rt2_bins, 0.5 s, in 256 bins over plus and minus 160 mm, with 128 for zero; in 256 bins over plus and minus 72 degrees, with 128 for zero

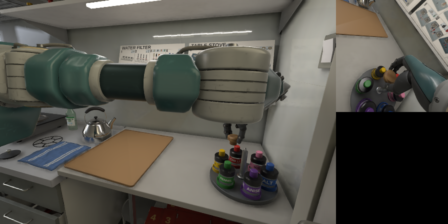R 443 -566 1050, 0 1 -100, 82 57 0, 37, tips 15 20 124, 23 72 125, 6 71 125, -10 43 56, -22 41 51. Base. Camera -174 -502 1303, 92 29 -27, 31 -95 0

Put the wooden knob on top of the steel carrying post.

0 135 100 122 128 128 126 195 128 128 128 128 128 128 128 128 128 128 128 128 128 128 128 128 128 128
